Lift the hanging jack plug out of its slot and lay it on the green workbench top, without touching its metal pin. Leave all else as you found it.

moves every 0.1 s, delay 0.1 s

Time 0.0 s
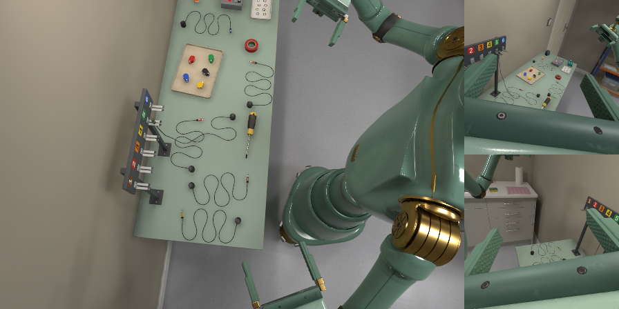C572 R558670387458507410413467537110e635714427 L524661251470507595595499530110e578718206

hold
B500503502
B502511509
B503521518
B504531526
R498499495 B506539532
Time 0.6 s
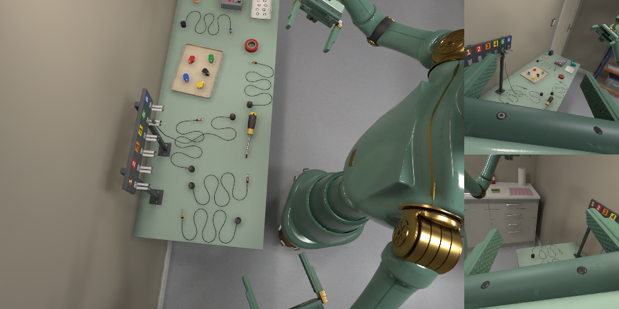C572 R548670373464507407411467532110e625714420 L522661235464507593593499536110e579718196

B507546538
L500500499 B506549541
B506551542
B506551542
B506548539
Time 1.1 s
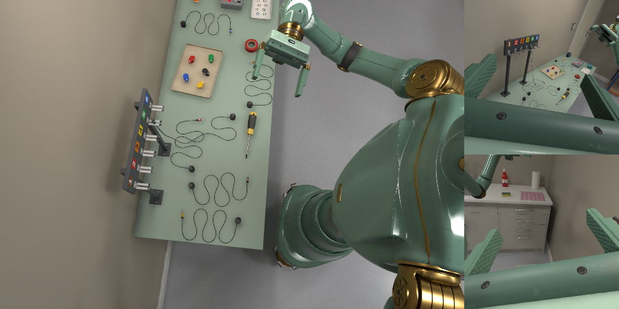C572 R528670339477507403408467519110e595714394 L522661198451507587587499549110e584718165

B506543535
B505535529
B504525521
B502515512
hold
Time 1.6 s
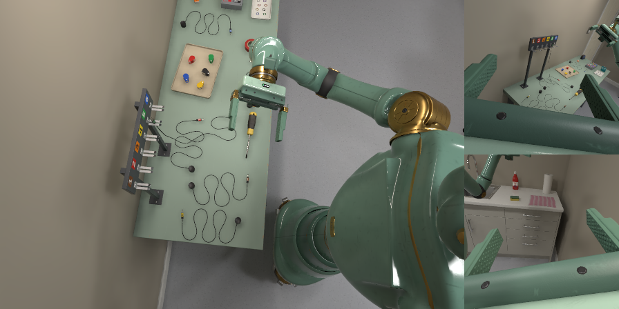C572 R518670313487508401406467510110e579714375 L524662172443507582582499557110e590718147

hold
hold
hold
hold
hold
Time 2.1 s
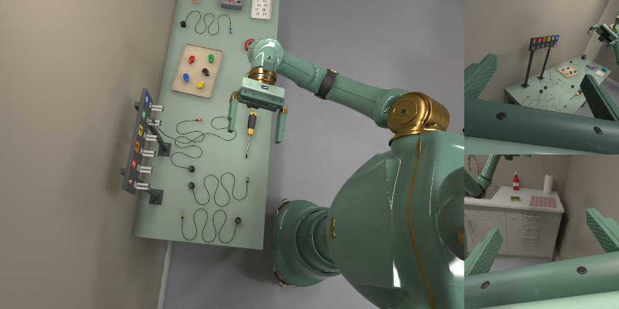C572 R518670313486508401406467510110e579714375 L524661173443507582582499557110e590718146

hold
R491508510499507498500
R482517517498514497489
R478521520497516496500
R477521521497516496483
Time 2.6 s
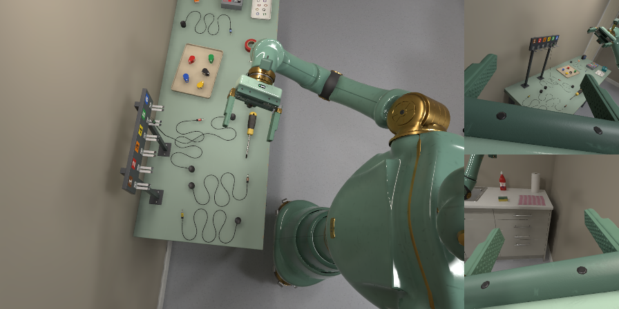C572 R510677321468505405409472530088e584717375 L525661173443507582582499557110e590718146

R476522522497517496500
R476522522497517496489
R476522522497518496500
R475521522497518496489e509513489
R475521521498517496500e505512487
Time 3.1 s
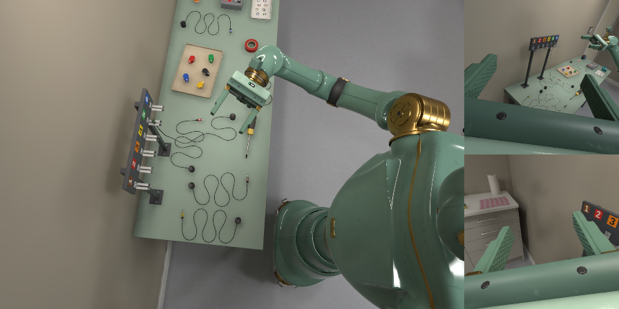C572 R498688332442504418419480556066e591724371 L525661173443507582582499557110e590718146

R474522520498517496489
R474521520497518496500
R474522520497518496489
R473521519497517496500
R473521518497517496491
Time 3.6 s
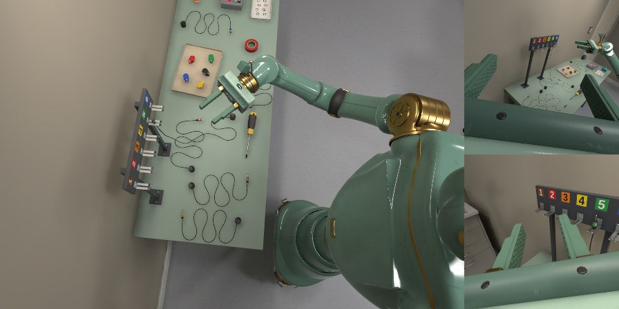C572 R484700343420505440440489579044e592729364 L525661173443507582582499557110e590718146

R471521516497518496500
R470520515497518495500
R469518513497518495500e484507476
R469517510497517496500
R471514505498516497500
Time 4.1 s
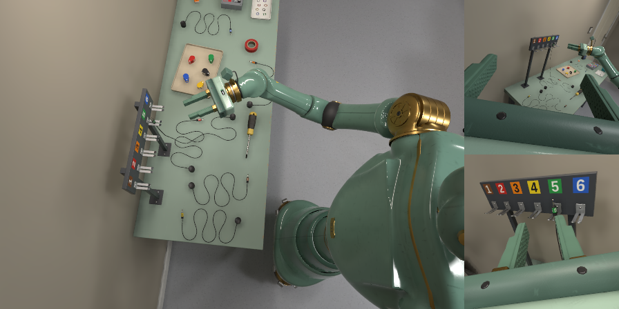C572 R468711350406510468468498595035e585732353 L525661173443507582582499557110e590718146

R476510502498513497500
R486505500499508498500
hold
hold
hold
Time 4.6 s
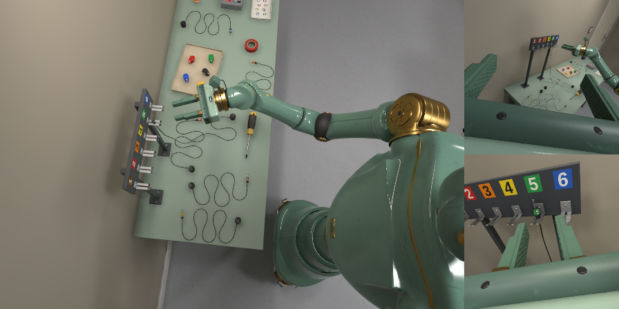C572 R461714351403512480480500598035e580733347 L525661173443507582582499557110e590718146

hold
hold
R500499499
hold
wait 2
R491502496500500500497
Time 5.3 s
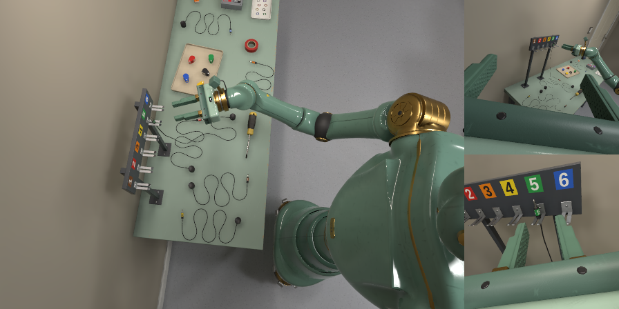C572 R461714351403512480480500598035e580733347 L525661173443507582582499557110e590718146

R481505491
R475507490500500500497
R474507490499500500495
R477505492
R481503494
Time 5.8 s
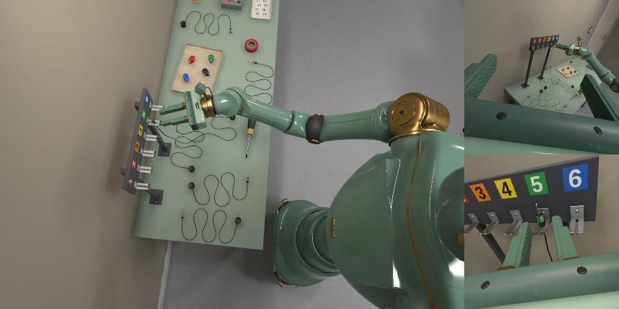C572 R449717346403512479479500598027e571728343 L524661173443507582582499557110e590718146

R485502496
R489501498
R494500499
R498500500
hold
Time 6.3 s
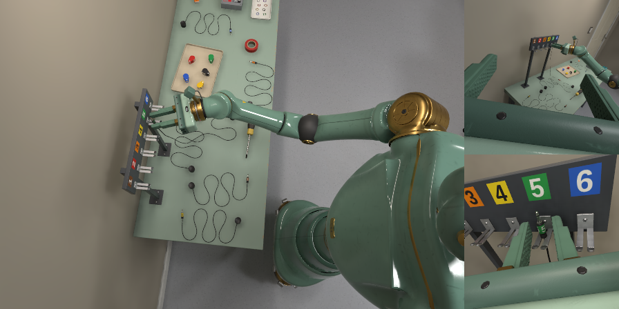C572 R443718345403512480479500598027e566725342 L525661173443507582582499557110e590718146

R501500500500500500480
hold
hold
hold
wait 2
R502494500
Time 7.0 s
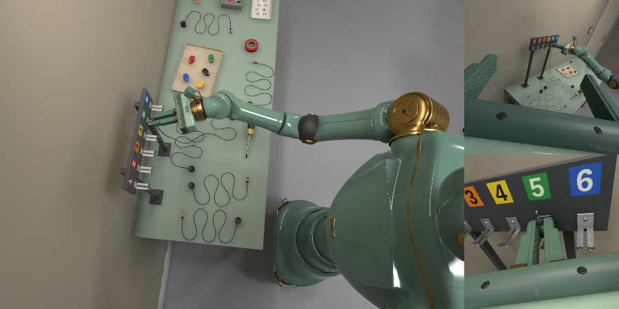C572 R443718344403512480479500598008e566725342 L525661173443507582582499557110e590718146

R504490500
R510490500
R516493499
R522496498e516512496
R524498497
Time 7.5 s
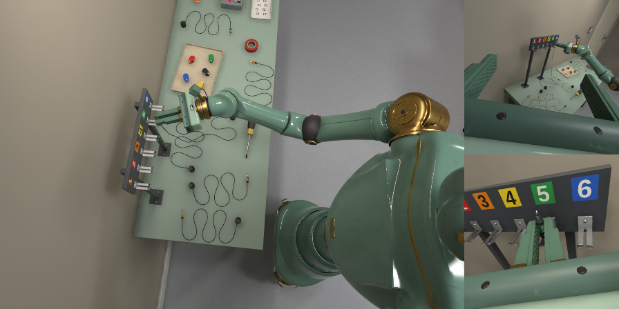C572 R450714344403512480480500598008e571729342 L525661173443507582582499557110e590718146

R523499496
R520499497
R512500499
hold
hold
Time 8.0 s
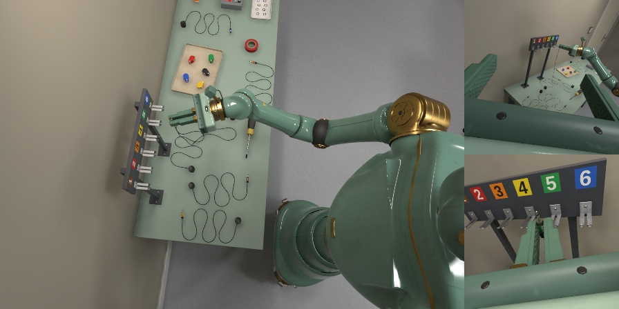C572 R458714343403512480480500598008e578733341 L525661173443507582582499557110e590718146

R500499499
hold
hold
hold
hold
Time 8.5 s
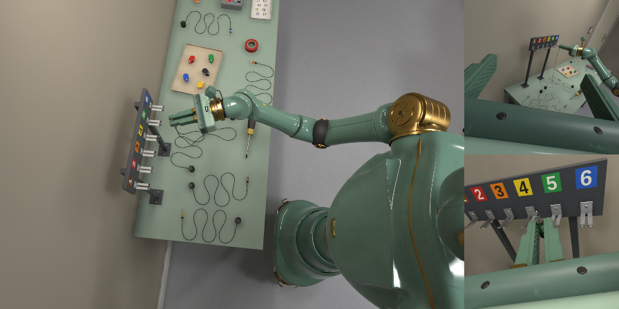C572 R458714343403512480480500598008e578733341 L525661173443507582582499557110e590718146

hold
R511510500502498495500
R521522500505496490500
R525531501506496487500
R526538501506495485500
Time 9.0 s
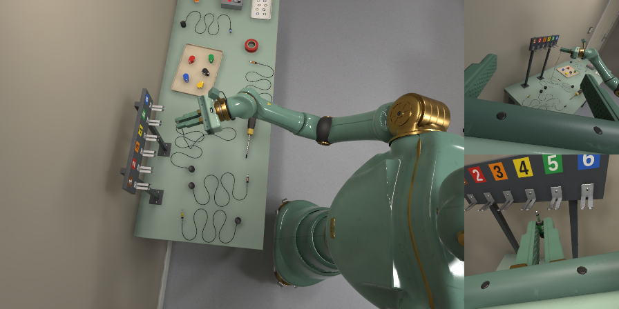C572 R467724343407528477475498597008e584734346 L525661173443507582582499557110e590718146

R524541500507495484500
R523543500507495484500
R521544500507494484500e512498514
R520544501507494484500e508497512
R519545500506495484500
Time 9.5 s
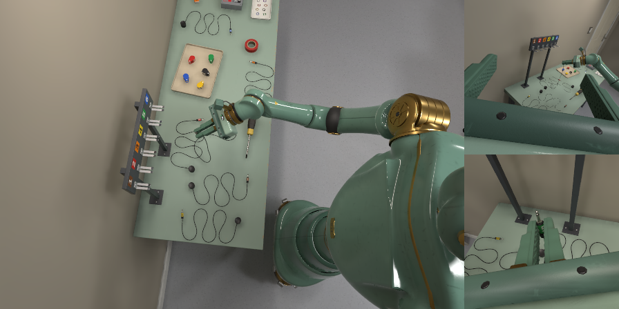C572 R478746343420554473465494594008e591734354 L525661173443507582582499557110e590718146

R518544500506495484500e503493517
R516544501507495484500e499489521
R516545502507495484500e495486523
R515545501506495484500e491486520
R514545501506495484500e487486514
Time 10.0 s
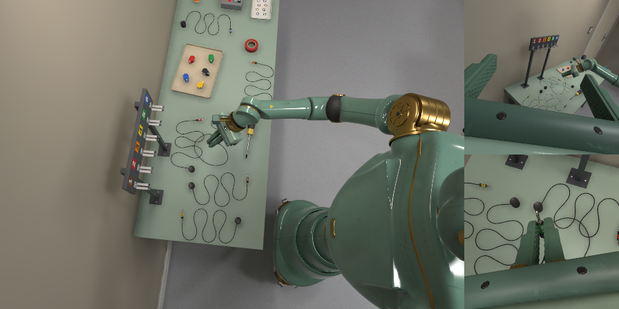C572 R487773343445580475454496589008e590728364 L525661173443507582582499557110e590718146

R513545502507495484500e482487509
R512544502507495484500e479488504
R511544501506495485500e475490497
R509541501506495486500e474491491
R506535501504497490500e478495488
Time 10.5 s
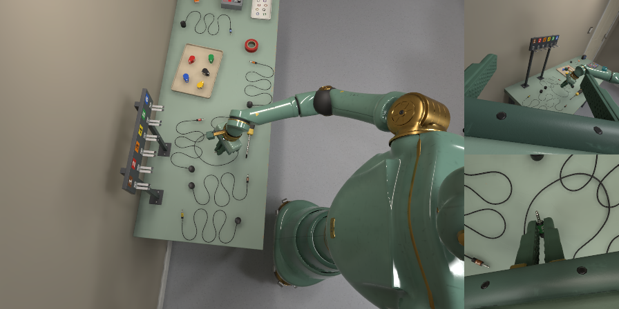C572 R493795344469593481446499584008e578723364 L525661173443507582582499557110e590718146

R503529501502499495500
R502522500501499498500
R501516500
R501510500
R500507500
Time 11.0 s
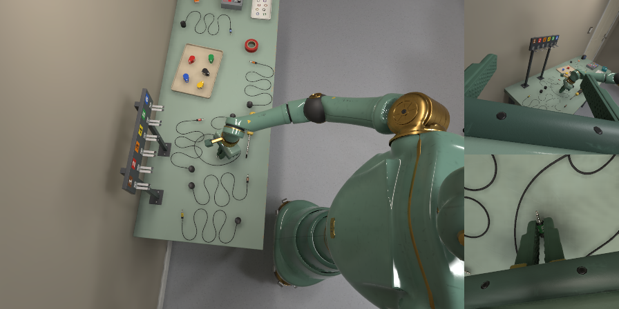C572 R494807344475595482444500583008e573723358 L525661173443507582582499557110e590718146

hold
R500500500
hold
hold
R500500500500500500520
hold
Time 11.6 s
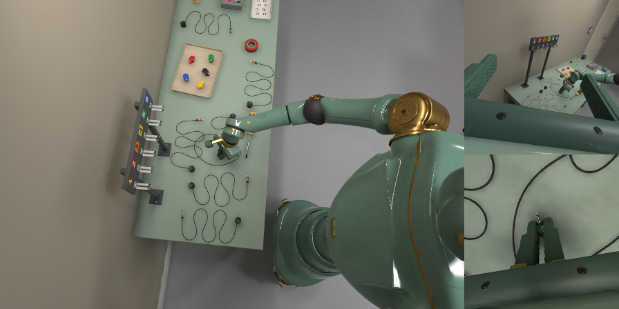C572 R494807344474595482444500583022e573723358 L525661173443507582582499557110e590718146

hold
hold
R501498500
R502489501
R504477503500500501528
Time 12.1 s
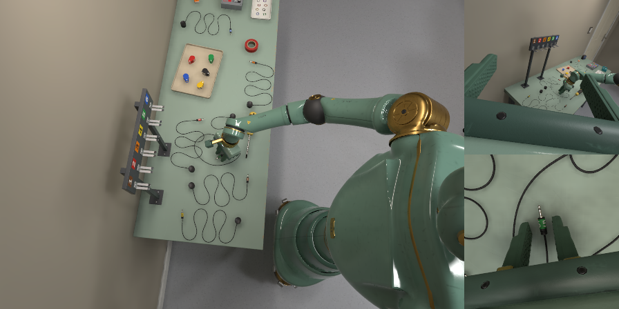C572 R494804344474595483444500583028e574723359 L524661173443507582582499557110e590718146

R506465504499500502500
R509457505497500503540
R511454507496500504533
R512453508496500505534
R511459507497500504500
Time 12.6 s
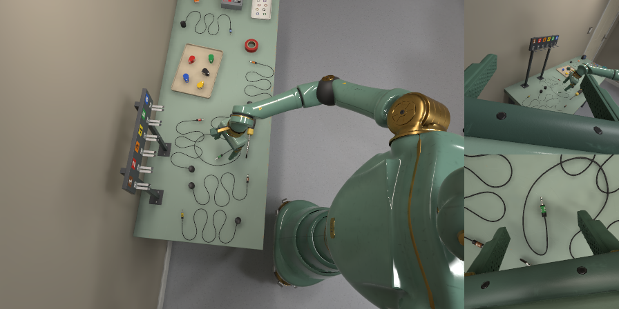C572 R499783348468592479445499583110e586717376 L525661173443507582582499557110e590718146

R510468505497499503500e516491517
R505481503
hold
hold
R500500500
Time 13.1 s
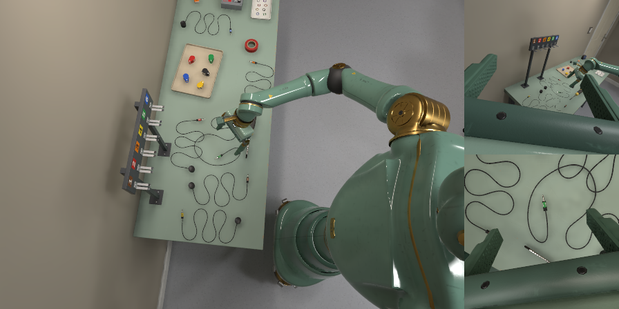C572 R501774349465591477444500583110e590715380 L524661173443507582582499557110e590718146

hold
hold
hold
hold
hold
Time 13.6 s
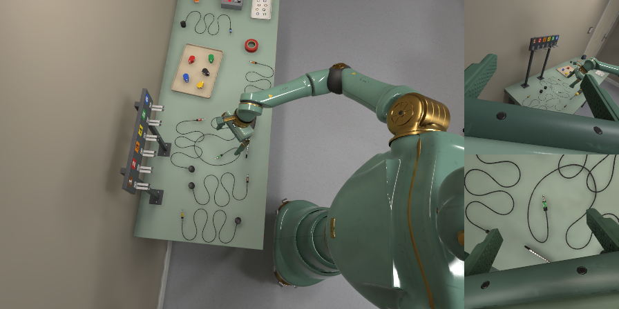C572 R501774349465591476444500583110e590714380 L525661173443507582582499557110e590718146

hold
hold
hold
hold
hold
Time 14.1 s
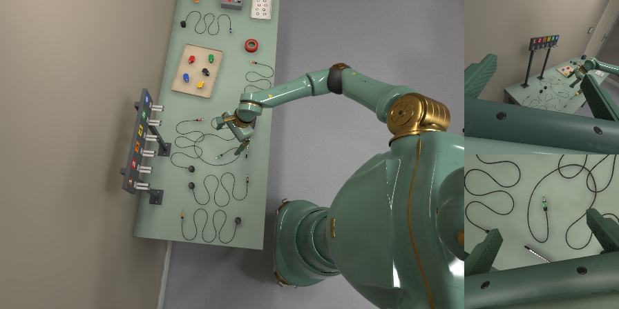C572 R501774349465591476444500583110e590714380 L525661173443507582582499557110e590718146

hold
hold
hold
hold
hold
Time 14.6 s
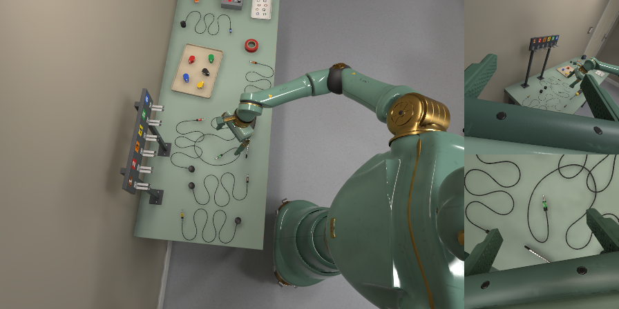C572 R501774349465591476444500583110e590714380 L525661173443507582582499557110e590718146

done
